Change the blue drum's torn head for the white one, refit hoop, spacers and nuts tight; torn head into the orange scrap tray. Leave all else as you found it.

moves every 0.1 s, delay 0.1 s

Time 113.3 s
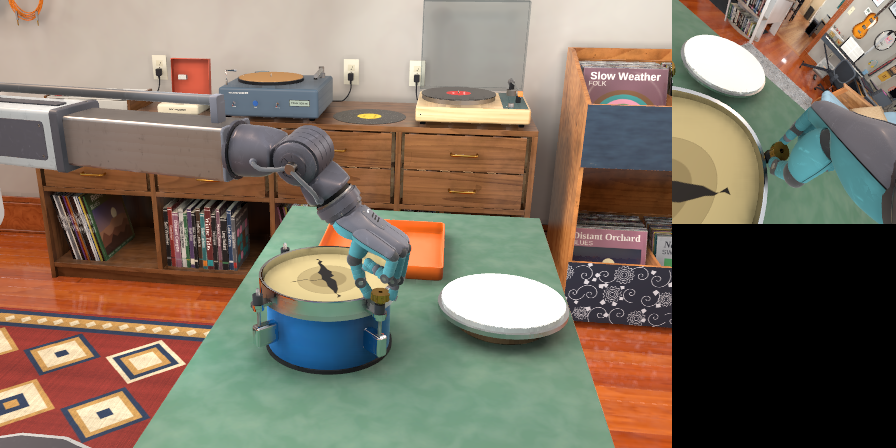C520 R516609485499600499600501493005t517528622i515564623m507532574r492528567l484531558e465561495

R501500500502446499500m500500497r500500497l500500499
R501499500502450499500
R501498500501468499500
R500497500501487500500t499515495i502486497m500501498r500501498
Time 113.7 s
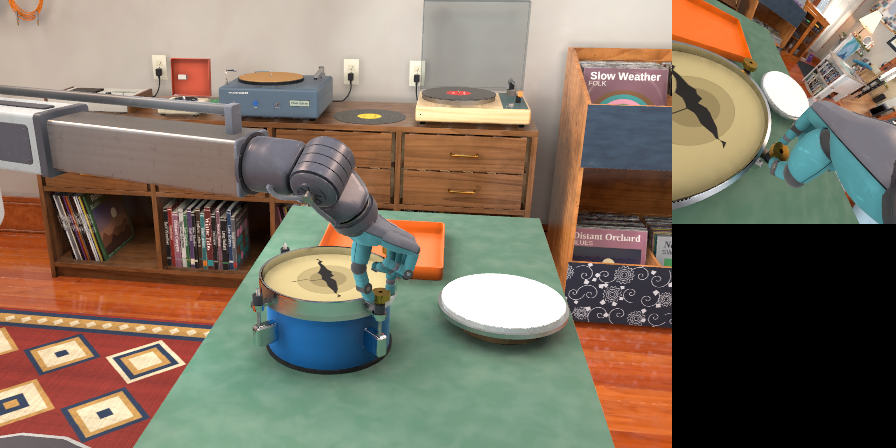C520 R516609485500600499579500561005t516528622i516564622m507532571r492528565l483531557e473561478

hold
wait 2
R500500500t500508498i501493499
R500502500t500501500i500501500r500499500
Rt500499500r500499500
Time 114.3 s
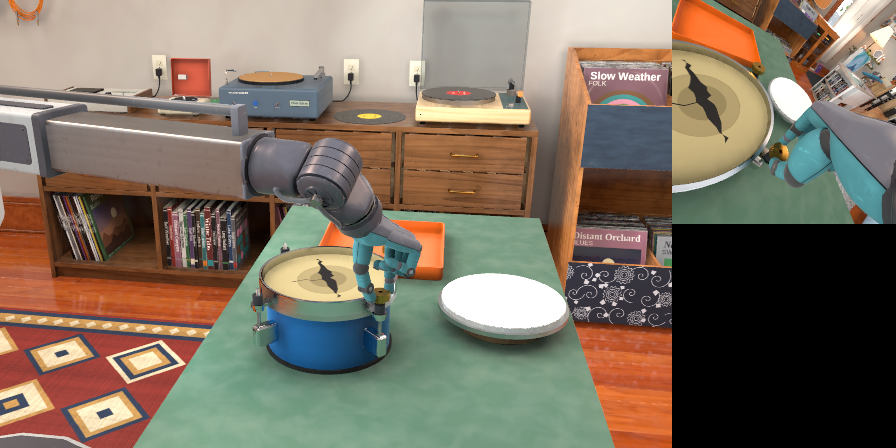C520 R516609485500600500576500565006t516527622i516564622m507533570r492529564l483531556e475561475

R500502500500504500500i500501500r500499500
R501502500500523500500t500499500r500501500
R500502500500543501500t500499500i500501500r500501500
R499501500499553501500t500496499i499505500m500500501
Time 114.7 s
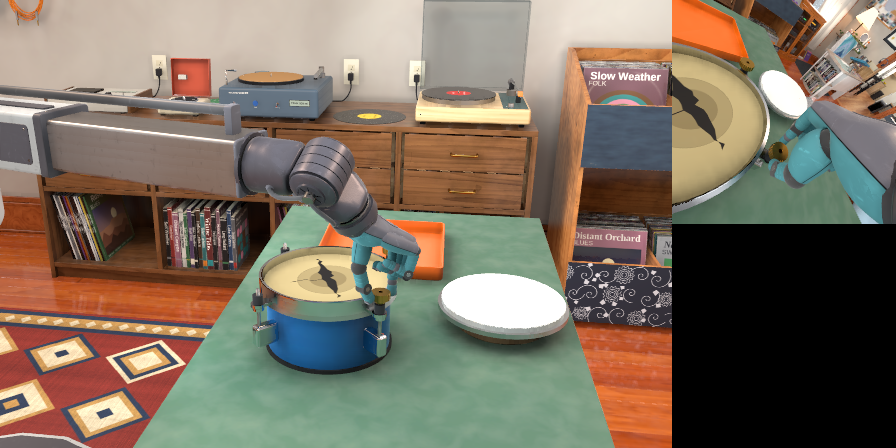C520 R516609485500600500588500547009t515525622i515566623m507533570r493528565l483531556e473561478

R500501500499556500500t500496499i499507500m500501507r499501506l500500502
R500501500499556500500t500498500m499502507r499501507l499500508
R500501500499556500500t500501500i500502500m499502511r499501505l500499509
R500501500498556500500m499502506r499502508l499501510
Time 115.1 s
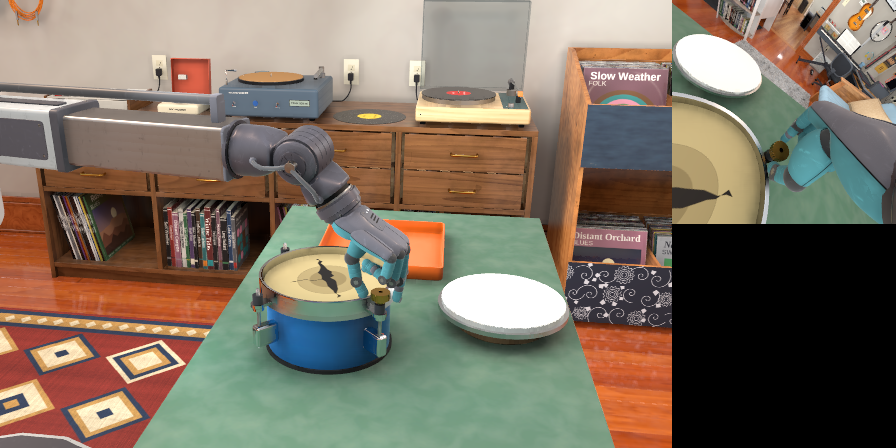C520 R516609484499600501595501468016t515522622i515572623m507534576r492529570l483531561e465561495

R500501500498552500500m500502505
R501500500498534500500i500499500m500501503r500501504
Rm500501503r500500502l500501502
Rr500500501l500501502
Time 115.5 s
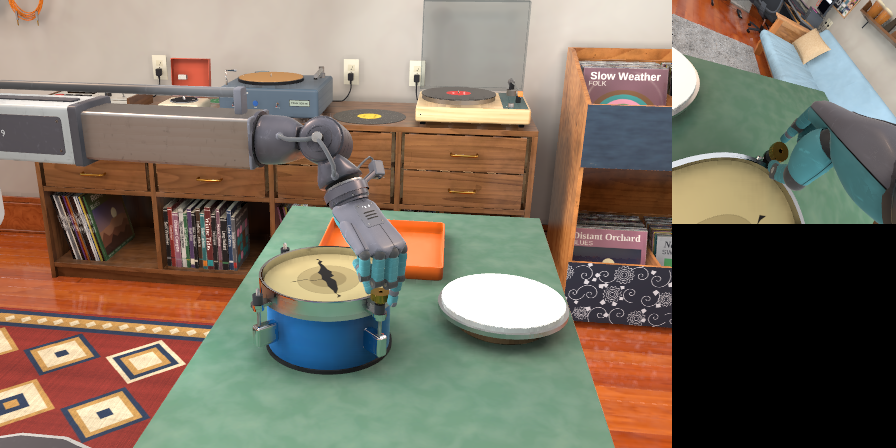C520 R516609484500600501560500420015t515524622i515571623m506536582r491531577l482531568e472561510

Ri500498500m500501504l500501502
Rt499504501i500494500
hold
Rt500504500i501494499
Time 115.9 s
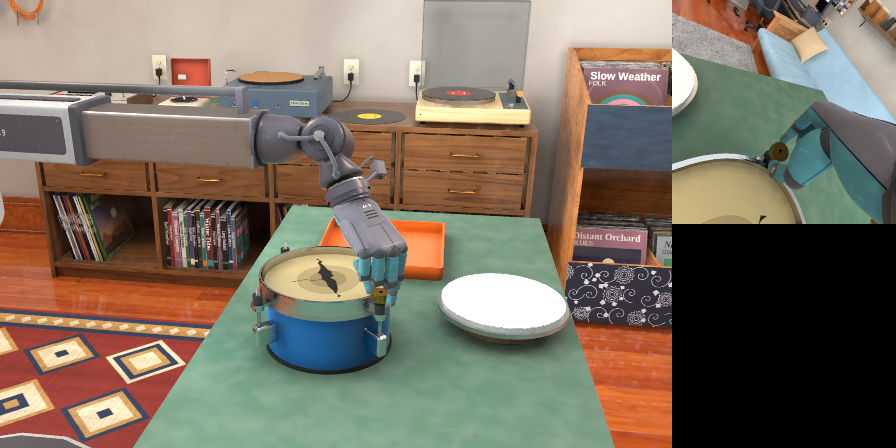C520 R516609484500600500560500420012t515525622i515568623m506536586r491531578l482532570e472561511

Rt500501500i501495500
Rt500502499i500499500
Rt501508498i501494499m500499499r500500498l501500500
Rt501514496i501488498m500498496r500499496l501499496
R500501500500497500500t502517495i502485497l502499496
R500502500500478500500m500498496r500499496
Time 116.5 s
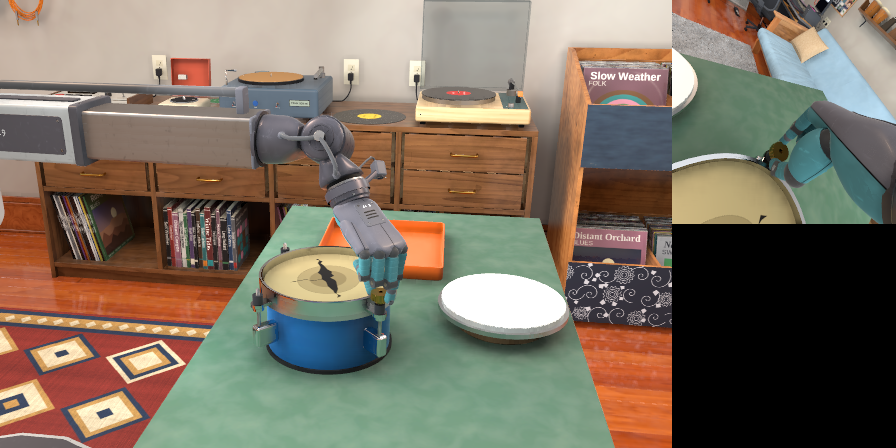C520 R516609484500600500560500420008t515527622i516565623m506536586r491531577l482532569e472561511

R500502501501457500500t502517495i502485497m500498496r500499496l502500496
R500501501501446500500m500498496r500499496l501500496
R500501501501444499500t500516495m500499496r500499496
R500501501501444499500m500499496r500499496l501499496
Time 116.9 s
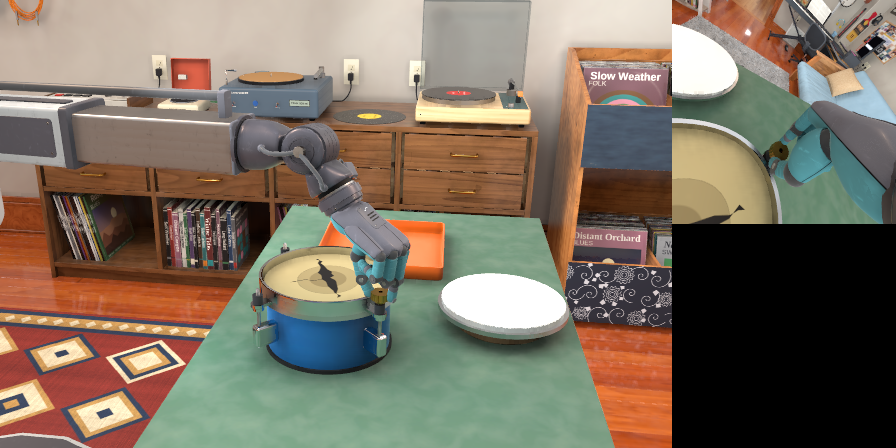C520 R516609484499600500592501460005t516528622i515564622m506533580r491530573l483531563e466561501

R500501501501444499500m500499496r500499496l500500496
R500500501501444499500m500499496r500499496
R500500501501447499500m500499496r500499496l500500497
R500499501502466499500m500499496r500500496
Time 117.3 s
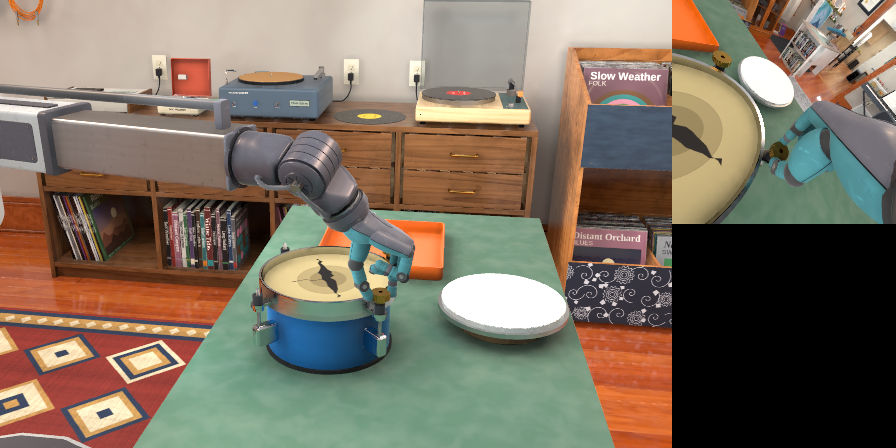C520 R516609485499600499592501539005t516528622i515564622m507532576r492529569l483531559e470561482

R500497500502487500500
Rm500500497r500500497
hold
hold
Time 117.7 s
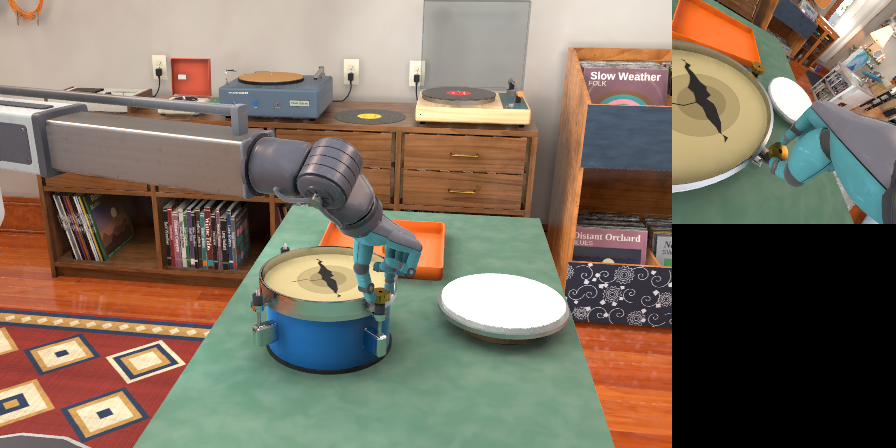C520 R516608485500600500576500565005t516528622i516564622m507531572r492528566l483531557e475561475

R500500501t500509498i501493499
R500502501t500501500i500499500m500500501r500500501
Rt500499500i500501500
R500501500500503500500i500501500
R500502500499522500500t500499499i500501500
R500502500499541501500i500501500
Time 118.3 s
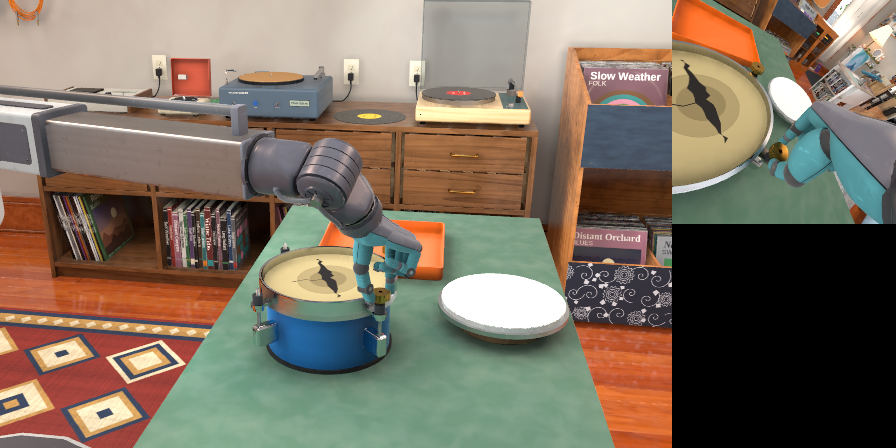C520 R516609485500600500577500564008t516526623i515565623m507532572r492528566l483531557e475561475

R499501500500551500500t500496499i499505500m500500501l500500501
R500501499499553500500t500496500i499507500m500500505r500502505l499500505
R500501500499553500500t500498500m500502510r500501506l500499507
R501501500499553500500t500501500i500502500l500501509
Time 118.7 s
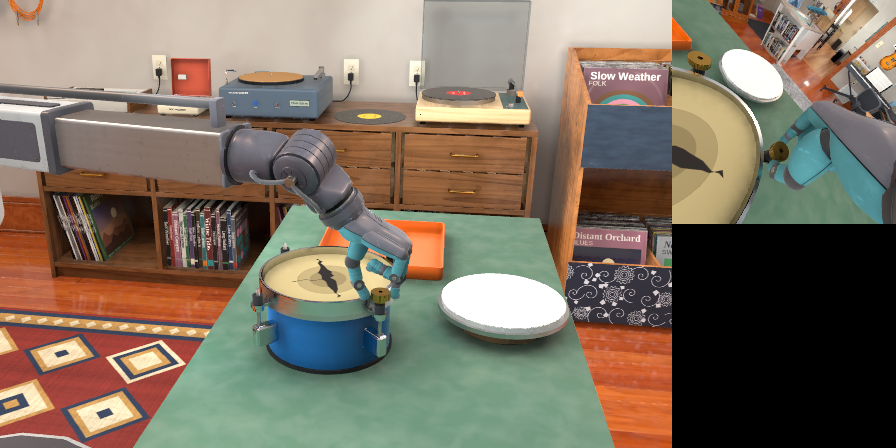C520 R516609484499600501600501502013t515523622i515569623m507532573r492528567l483531558e466561490

R500501500498553500500r500501503l500501505
R500501500498554500500m500501503r500501503l500501503
R500501500498553500500m500501503r500501503l500501502
R500501500499553501500m500501503r499501503l500501502
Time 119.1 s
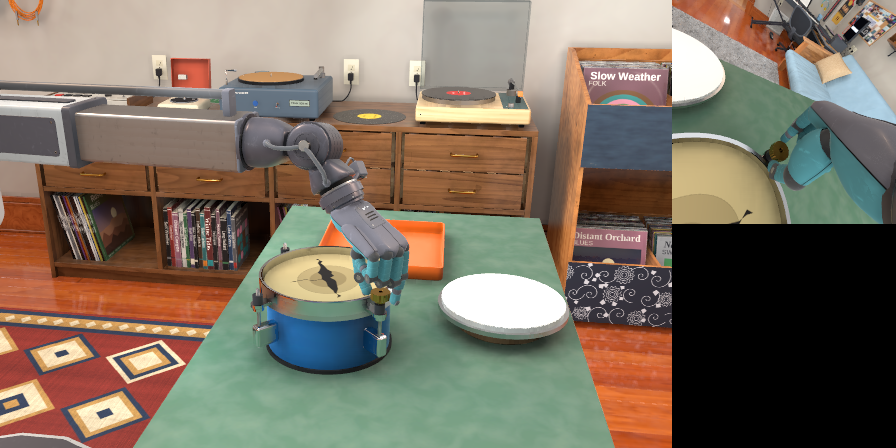C520 R516609484500600501572501431014t516524622i515572623m507534582r492530574l482531565e470561508

R500501500499554501500m500501503r499501503l500501502
R500501500499550501500m499501502l500501504
R500501500499532501500m499501502l500501502
Rm500502501l500500502
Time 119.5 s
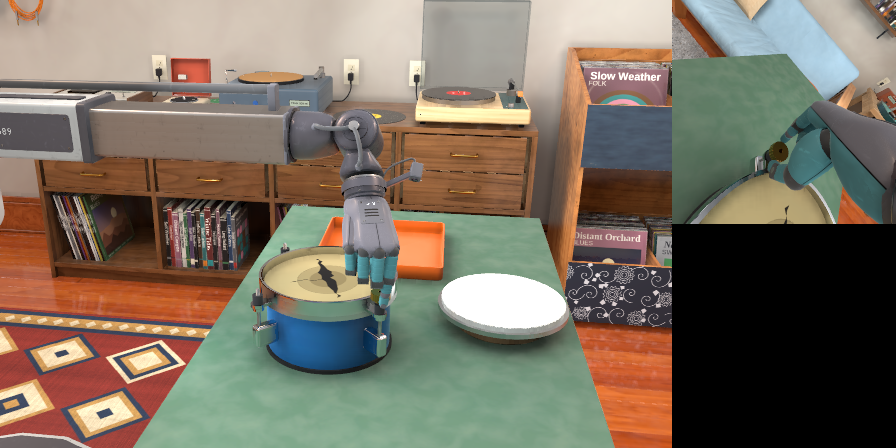C520 R516609484501600501505501400014t516524622i515571623m507535585r491531577l482532568e486561517

Rm500501501l500500502
Rt499501500
R501502500500500501500t499504500i500497500
hold
